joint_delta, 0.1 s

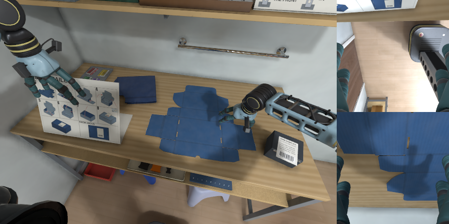R joints 78 35 -94 78 68 -63 -45, 614 -179 958, 34 2 -94, -7 100 0, 112, tips 19 -66 131, 19 66 131, -19 66 131, -19 -66 131. L joints 48 83 -23 108 94 -115 113, 386 425 1186, 0 0 -100, 0 -100 0, 112, tips 19 66 131, 19 -66 131, -19 -66 131, -19 66 131. Torso joints 798. Base. Camera 130 20 1496, 64 15 -75, 24 -97 0

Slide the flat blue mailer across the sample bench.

R499499500496501501498500t500500500i500500500m500500500r500500500 L559424417517440496431500 B500500500
